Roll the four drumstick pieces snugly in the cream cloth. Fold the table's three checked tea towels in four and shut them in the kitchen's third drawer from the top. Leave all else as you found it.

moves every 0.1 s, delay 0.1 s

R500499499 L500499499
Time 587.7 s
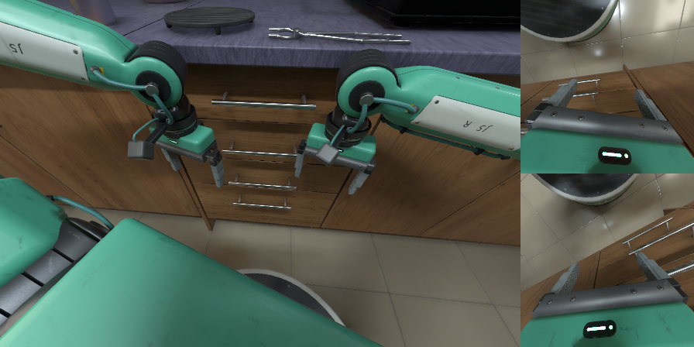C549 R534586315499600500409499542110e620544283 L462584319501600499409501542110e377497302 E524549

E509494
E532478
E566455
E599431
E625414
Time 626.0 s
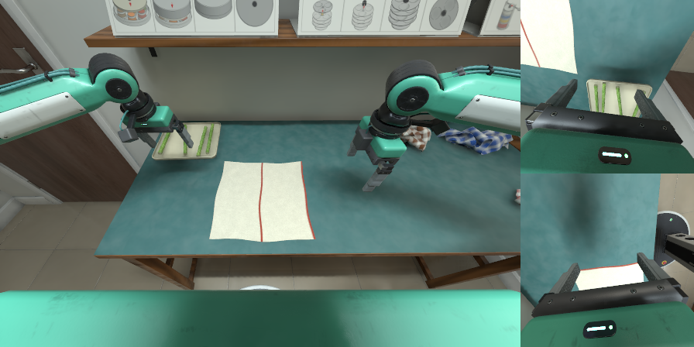C551 R562595327500600500500500400110e645541283 L432597353507599514400506508110e353550292 E500550

L500497486490495505500e507491509
L500496489493496504500e506492507
L499497493496498502500
L500499496498499501500
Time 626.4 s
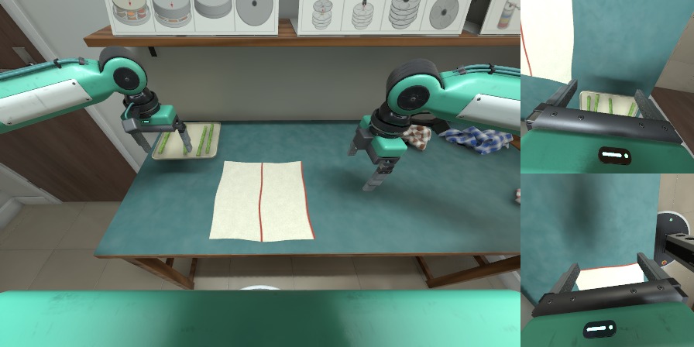C551 R562595327500600500500500400110e645541283 L432596347500600501400500500110e355546294 E500550

hold
hold
L500499500
L500499500500500500492
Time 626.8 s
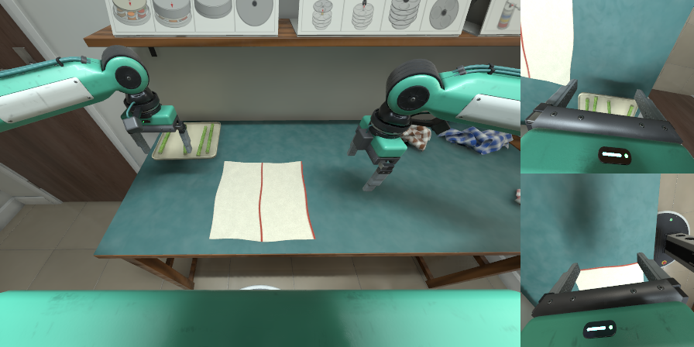C551 R562595327500600500500500400110e645541283 L432596347500600500400500500110e356546295 E500550

L502503510
L504509525501500500485
L506514535
L507515537500500500492
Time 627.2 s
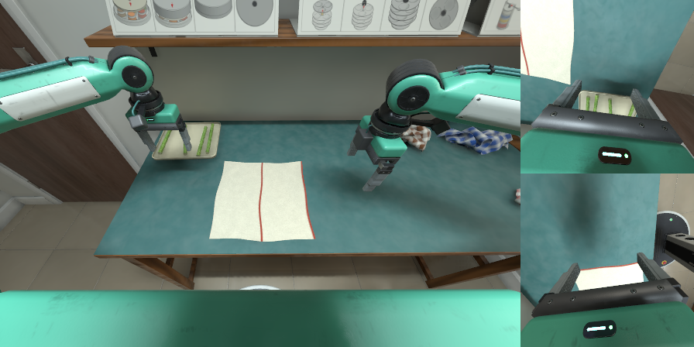C551 R562595327500600500500500400110e645541283 L434598354500600500400500500094e360548300 E500550

L507514537
L506514537501499500492e520504521
L506514537e522502521
L506514537501500500492
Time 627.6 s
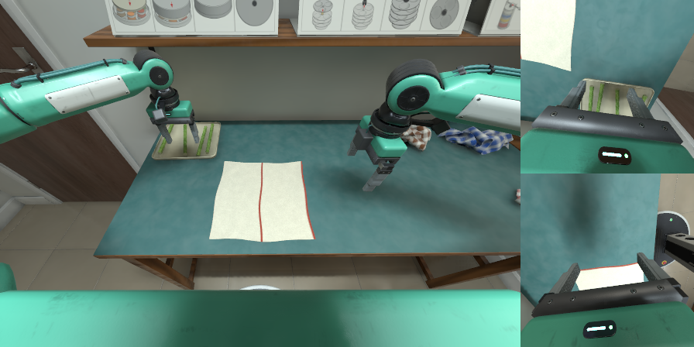C551 R562595327500600500500500400110e645541283 L437605370500600500400500499078e368550309 E500550

L506514537
L506514536501499500497
L505514532
L504515527501500500496
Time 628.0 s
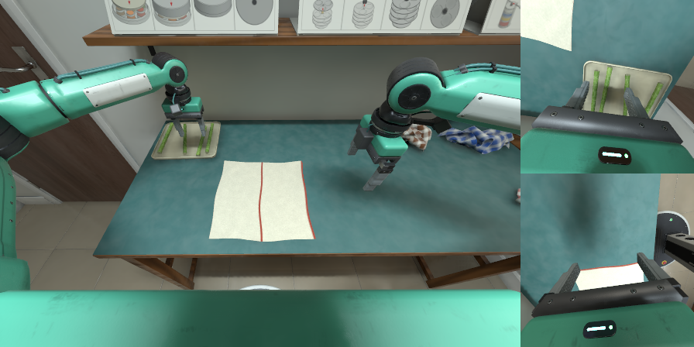C551 R562595327500600500500500400110e645541283 L440611386500600500400500498067e378553317 E500550

L502515524
L502516523501500500497
L502516522e520507512
L502516522
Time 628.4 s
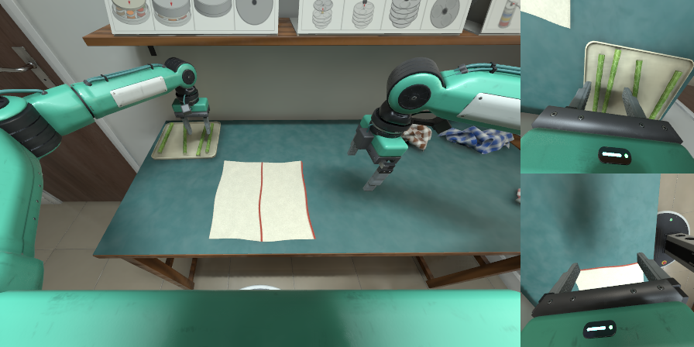C551 R562595327500600500500500400110e645541283 L441618396500600500400500499060e386556322 E500550

L501510516
hold
L500499500
hold
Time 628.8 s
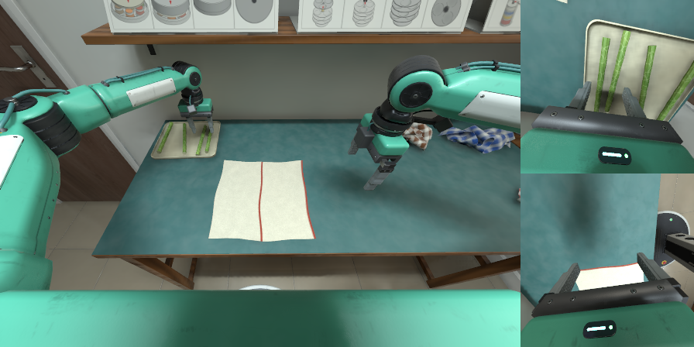C551 R562594327500600500500500400110e644541282 L442621402500600500400500499060e389557324 E500550

hold
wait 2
L499498498
hold
hold
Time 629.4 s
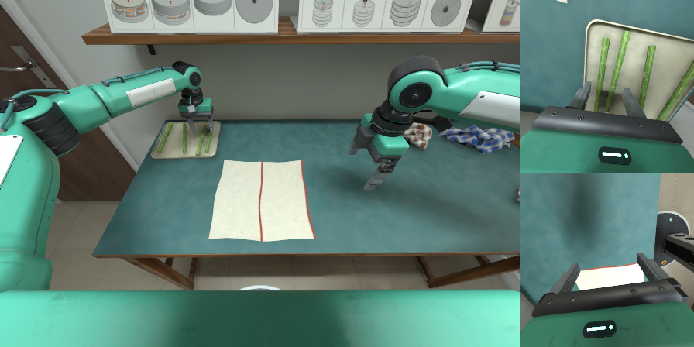C551 R562594327500600500500500400110e644541283 L441621402500600501400500499060e389557324 E500550

hold
L500507499500500500497
L499515499
L499519499
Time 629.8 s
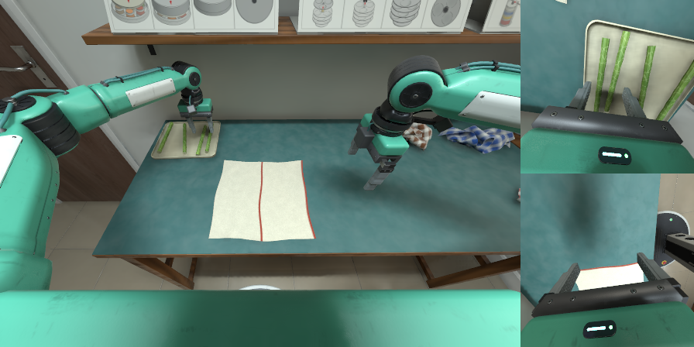C551 R562594327500600500500500400110e644541283 L441624402500600500400500499057e389559324 E500550

L499517499
L500513499
L499508499
L499506499
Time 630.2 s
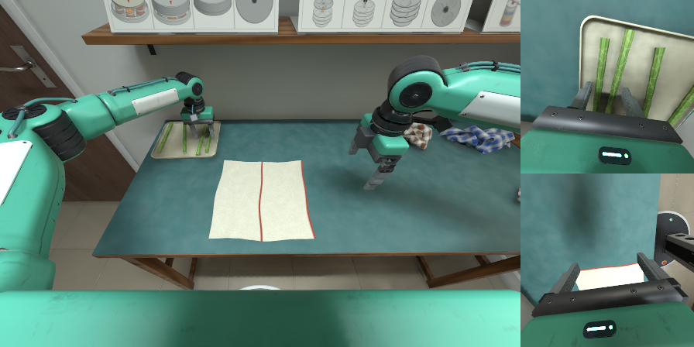C551 R562594327500600500500500400110e644541283 L441629402500600501400500499057e390562324 E500550

L499506499
L500504499
hold
hold
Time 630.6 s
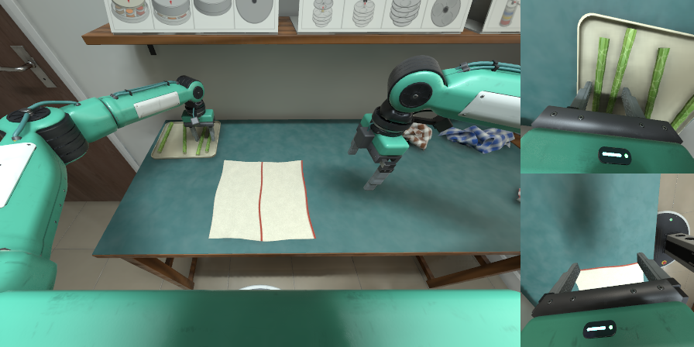C551 R562594327500600500500500400110e644541283 L441631402500600501400500499057e390563324 E500550

L500500499500500499496
hold
L500500499500500500496
hold
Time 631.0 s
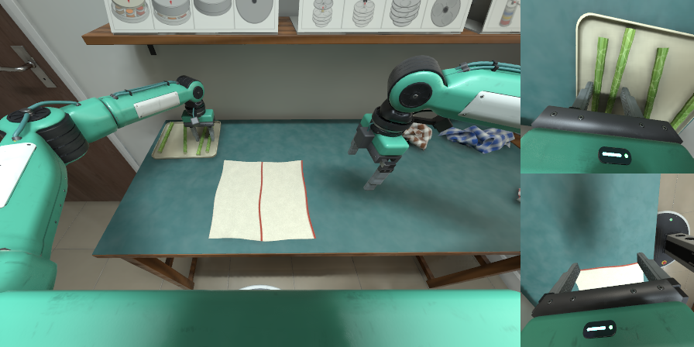C551 R562594327500600500500500400110e644541283 L441631402500600500400500499050e390563324 E500550

L500500499500500500496
hold
L500500499500500499496
hold
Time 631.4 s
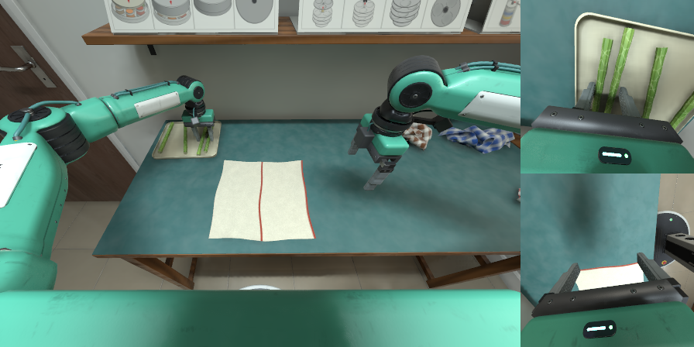C551 R562594327500600500500500400110e644541283 L441631402500600500400500499043e390563324 E500550

L500500499500500500496
hold
L500500499500500499496
hold
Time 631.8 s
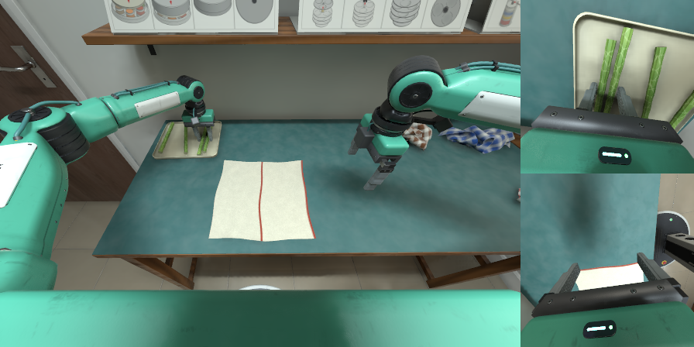C551 R562594327500600500500500400110e644541283 L441631402500600500400500499035e390563324 E500550

L500500499500500500496
hold
L500500499500500500496
hold
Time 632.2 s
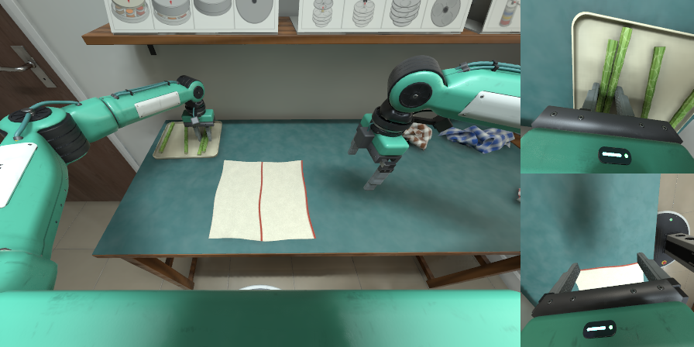C551 R562594327500600500500500400110e644541283 L441631402500600500400500499029e390563324 E500550

L500500499501500499496
hold
hold
L501500499500500500496
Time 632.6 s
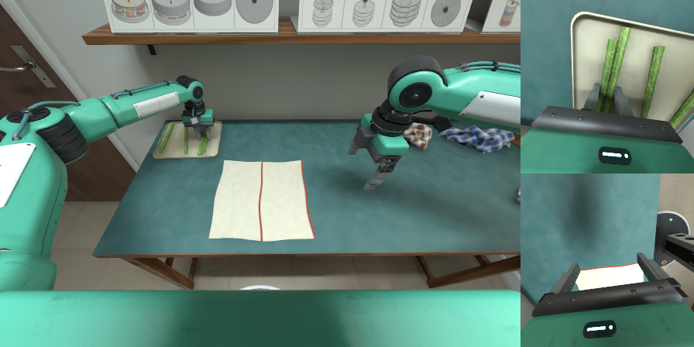C551 R562594327500600500500500400110e644541283 L441631402500600501400500499028e390563324 E500550

hold
hold
hold
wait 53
L501492498
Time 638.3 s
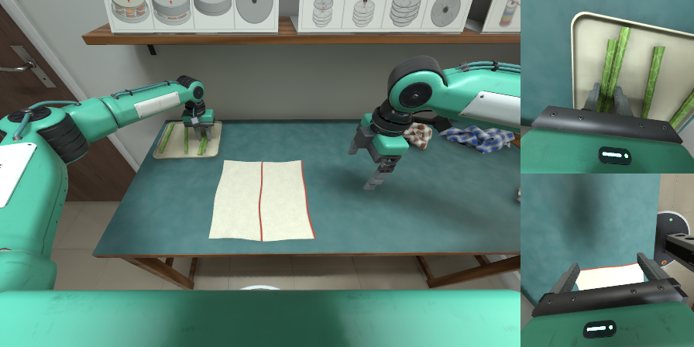C551 R562594327500600500500500400110e644541283 L441631402500600500400500499028e390563324 E500550

L501484497500501499500
L500478497e499488500
L501479495500502500500
L508483488500507500500
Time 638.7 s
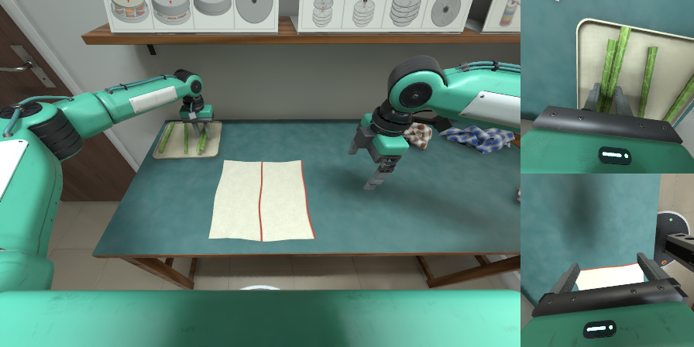C551 R562594327500600500500500400110e644541283 L442624401500600500400500500028e389558323 E500550

L514489481500513500500
L517491477500517500500
L517491476500517500500
L517491476500516500500
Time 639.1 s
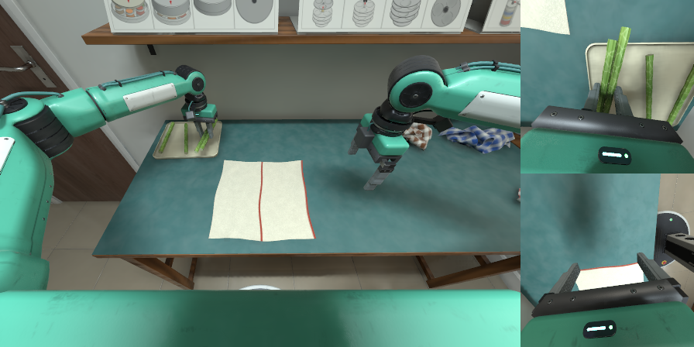C551 R562594327500600500500500400110e644541283 L448620392500600501402500522028e386557322 E500550

L517491477500516500500
L517491477500517500500
L517492476499517500500e502494501
L518492476499516500500
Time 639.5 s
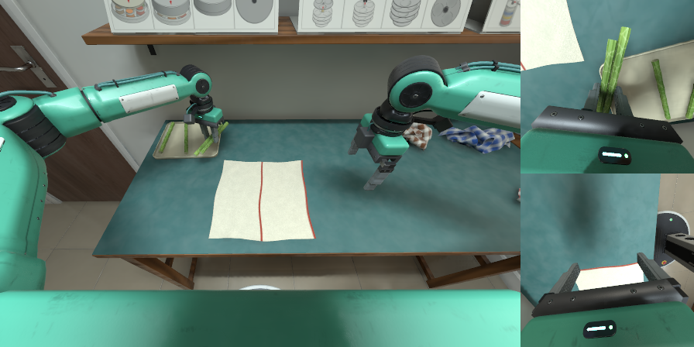C551 R562594327500600500500500400110e644541283 L455617382500600500411500545028e384554321 E500550

L518492477500516500500
L520495477500517500500
L521500477500517500500
L523503477500517500500
